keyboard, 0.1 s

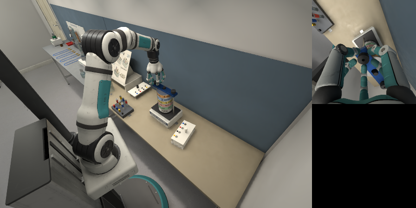R -51 590 836, 0 100 0, 75 0 -66, 41, tips 0 -29 146, 27 -8 146, 16 22 146, -17 23 147, -27 -9 146. Base. Camera 1696, -6 69 72, 100 9 0

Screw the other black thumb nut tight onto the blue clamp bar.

> q11 x1 ring 0 -1 0
